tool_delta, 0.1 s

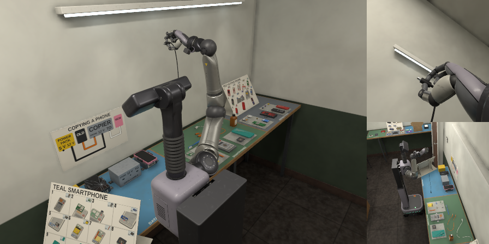R -85 158 1115, -83 43 37, -26 -87 42, 2, tips 15 28 90, 16 46 91, 5 39 52, -8 36 46. Base. Camera 917, -2 44 90, 100 5 0

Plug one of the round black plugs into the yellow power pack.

R497503507499496501498t502511495i501490494m500500500r500500500 B500500500
